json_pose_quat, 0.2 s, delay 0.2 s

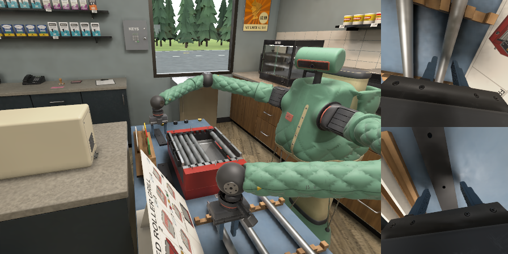R 891 -349 33, 0 0 -100, -100 -7 0, 70. L 799 484 49, 0 0 -100, 100 -1 0, 33. Base. Camera 1038 898 613, -26 -88 -40, -96 28 0
{"right": {"position": [0.891, -0.349, 0.033], "rotation": [0.003, -0.730, 0.684, 0.000], "gripper": 0.070}, "left": {"position": [0.799, 0.484, 0.049], "rotation": [0.000, -0.709, -0.705, -0.001], "gripper": 0.033}, "base": [0.000, 0.000, 0.000]}

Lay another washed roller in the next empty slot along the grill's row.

{"right": {"position": [0.890, -0.350, 0.033]}, "left": {"position": [0.799, 0.483, 0.033]}}
